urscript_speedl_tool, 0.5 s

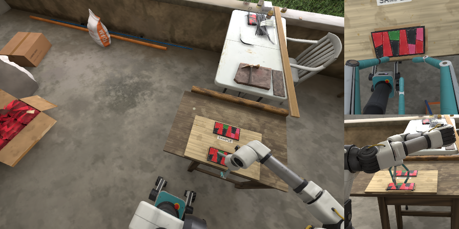R 314 947 131, 0 100 1, 58 1 -82, 74, tips 0 -47 195, 36 21 195, -36 21 194. Base. Camera 1024, -1 89 46, 100 1 0

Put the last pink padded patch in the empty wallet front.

speedl(in_tool([0.051, 0.122, -0.140, -0.01, -0.01, 0.00]), a=5)
rq_move(61)
set_thumb([0.000, -0.053, 0.003])
set_index([0.064, 0.036, 0.006])
set_middle([-0.064, 0.035, 0.007])
set_base([0.000, 0.000, 0.000])
